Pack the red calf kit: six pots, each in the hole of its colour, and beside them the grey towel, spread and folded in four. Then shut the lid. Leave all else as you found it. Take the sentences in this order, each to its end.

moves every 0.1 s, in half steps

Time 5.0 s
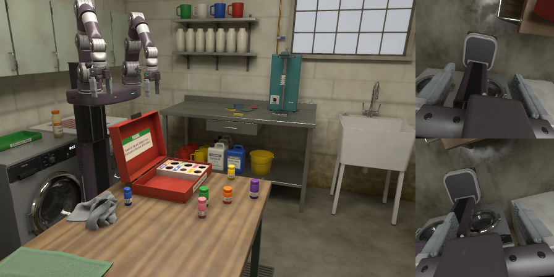C517 R369560621500600501461501408094e339456664 L418567683500600499461499408094e391464727

R500498502 L500498502500500500460
R504496508 L502496520500500500460
R512496518498500500500 L508490546500500498460
R518494528496500498500 L515484574498500496460
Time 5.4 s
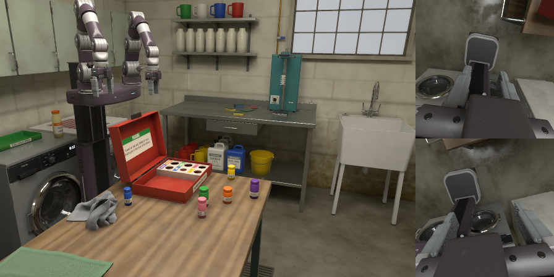C517 R371560623500600500461500408094e339455665 L420566690501600499461499408030e390462731

R524490534 L519480594498500496460
R528488540498500496500 L521480604498500498485
R530488542496500494500 L521478606498500498500
R532488542 L521478604500500496500
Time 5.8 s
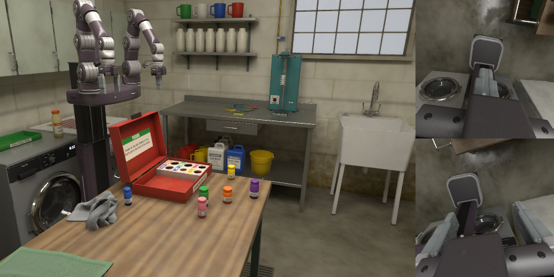C517 R377557631502600497461498408094e336455670 L424561712503600496461497408000e386457745

R534490542498500494500 L523478604502500494500
R534490540500498492500 L523480604502498494500
R532490538500498494500 L521480604504498494500
R530490536500500494500 L521478604504500494500
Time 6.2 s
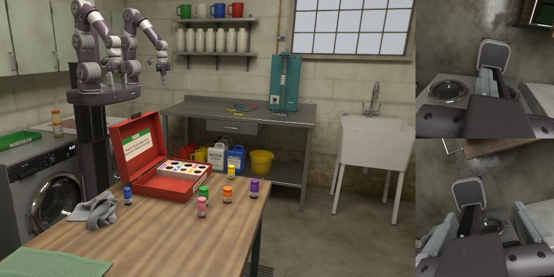C517 R385555640506600495462498408094e334455672 L429557734507600496462499408000e378455755

R526490532500500494500 L521480598504500496500
R522492526 L519482586504500496500
R516496518502500496500 L515486564502500498500
R510498510 L508492538500500498500
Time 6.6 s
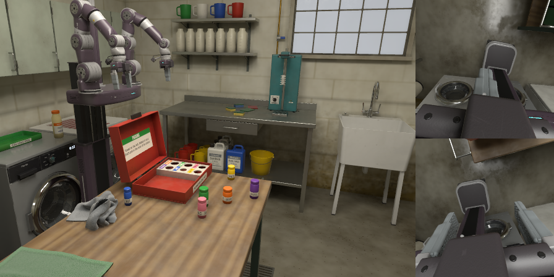C517 R389554645509599495462499408094e333455672 L433554750509599496462500408000e373455758

R504498504 L502498514
L500498504
hold
hold
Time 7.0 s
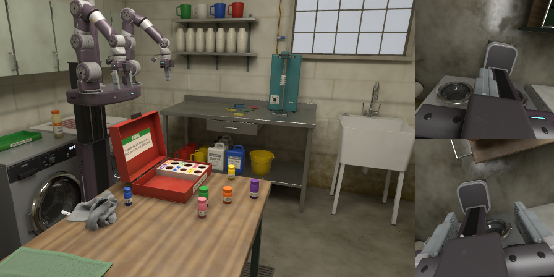C517 R389554645510599496462500408094e333455672 L433554752510599496462500408000e373455758

hold
hold
B502503495
B505508487
B508514478
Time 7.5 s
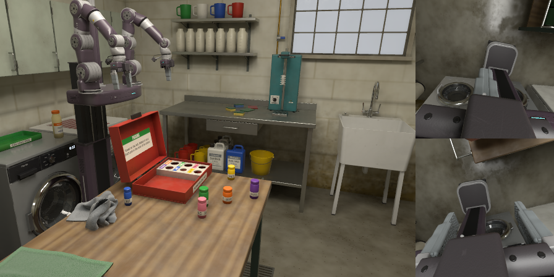C517 R389554645510599496460500408094e333455673 L435553751510599496460501408000e375455759

L506502504 B511520470
B515525463
B518529455
B521533448
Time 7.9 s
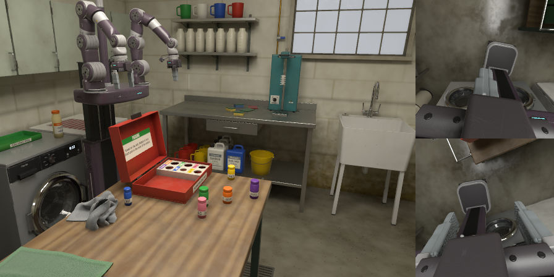C517 R390554648509599495450500413094e338455682 L448554747510599495450500413000e389455761

B524537441
B526540436
B528543431
B530545428
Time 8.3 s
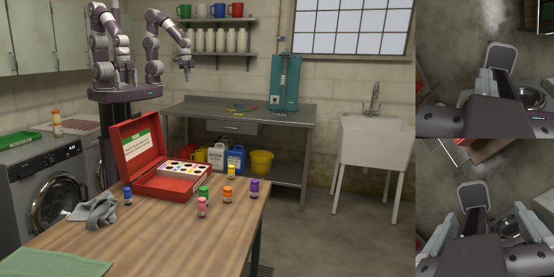C517 R393554650508599493434500425094e348455694 L469554737508599493434500425000e414455762

B531548424
B532549422
B533549420
B533550420
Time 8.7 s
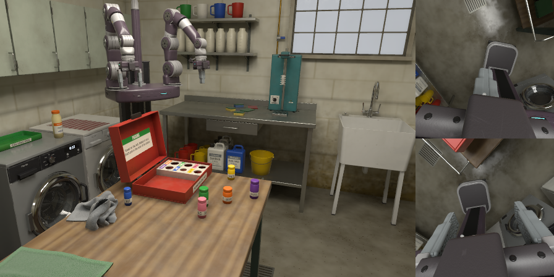C517 R397554653506599491420500441094e364455706 L489554722507599491420500441000e444455756

B533550420
B532548422
B532548423
B530545428
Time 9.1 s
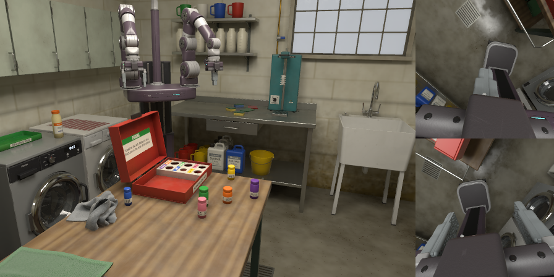C517 R402554654504599490406500465094e382455714 L509554695504599490406500465000e472455743

B529543431
B525540437
B523537442
B521532449
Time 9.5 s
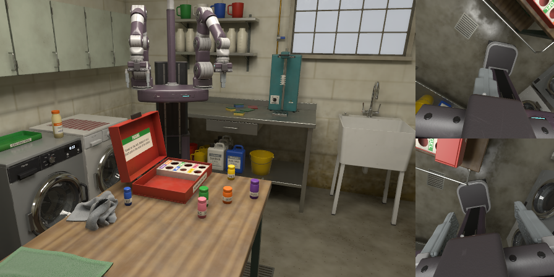C517 R406554654502599490402500482094e398455717 L519554675502599490402500482000e492455728

B518528455
B514524462
B511519470
B508514479
